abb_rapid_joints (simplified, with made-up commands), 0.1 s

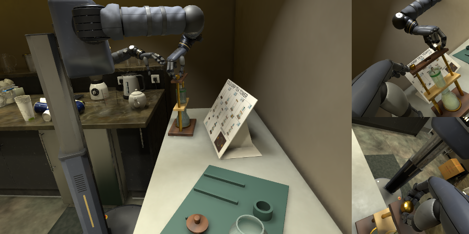R joints 89 10 -98 78 123 -100 -118, 433 -14 1182, 0 -1 -100, -99 -10 0, 19, tips 14 29 124, 24 64 125, 6 63 124, -10 40 59, -21 40 54. L joints -17 48 19 120 108 -59 -47, 406 257 1190, 20 -52 -83, -53 65 -54, 96, tips 15 12 123, 21 -106 124, 4 -106 125, -13 -107 122, -28 -104 102. Torso joints 926. Camera 27 -992 1383, 34 86 -37, 92 -39 -7
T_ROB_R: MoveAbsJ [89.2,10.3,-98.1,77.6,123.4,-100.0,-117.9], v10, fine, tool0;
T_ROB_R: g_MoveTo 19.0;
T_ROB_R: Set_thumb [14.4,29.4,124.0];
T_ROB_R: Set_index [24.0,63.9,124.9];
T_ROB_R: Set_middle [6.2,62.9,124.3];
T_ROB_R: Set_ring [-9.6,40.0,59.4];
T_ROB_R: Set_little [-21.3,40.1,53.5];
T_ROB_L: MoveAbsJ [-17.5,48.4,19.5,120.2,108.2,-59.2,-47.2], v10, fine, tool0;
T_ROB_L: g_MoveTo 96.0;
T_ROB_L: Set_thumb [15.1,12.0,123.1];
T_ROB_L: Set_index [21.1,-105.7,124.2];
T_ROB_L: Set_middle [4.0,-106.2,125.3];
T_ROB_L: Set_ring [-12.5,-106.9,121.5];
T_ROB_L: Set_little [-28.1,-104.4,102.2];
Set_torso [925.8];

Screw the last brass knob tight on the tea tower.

T_ROB_R: MoveAbsJ [88.0,18.1,-96.2,83.6,125.4,-87.4,-98.3], v400, fine, tool0;
T_ROB_R: g_MoveTo 3.8;
T_ROB_R: Set_thumb [16.9,43.9,119.9];
T_ROB_R: Set_index [22.7,57.5,122.8];
T_ROB_R: Set_middle [6.0,58.0,122.3];
T_ROB_R: Set_ring [-9.7,40.6,57.7];
T_ROB_R: Set_little [-21.3,41.1,51.6];
T_ROB_L: MoveAbsJ [-17.6,48.4,19.4,120.3,108.1,-59.1,-47.2], v10, fine, tool0;
